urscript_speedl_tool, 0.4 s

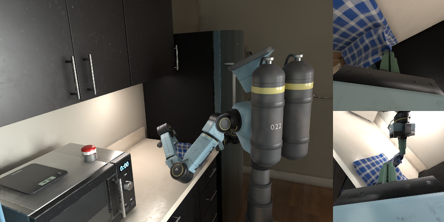R 185 649 1543, -98 19 0, -15 -77 62, 3. L 13 644 1606, 29 66 69, -49 -52 70, 2. Camera 1678, -2 26 97, 100 7 0

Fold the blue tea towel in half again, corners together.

speedl(in_tool([0.010, -0.087, 0.049, 0.11, -0.01, -0.10]), a=5) # right
rq_move(254) # right
speedl(in_tool([0.069, -0.055, -0.010, 0.03, 0.01, -0.03]), a=5) # left
rq_move(255) # left
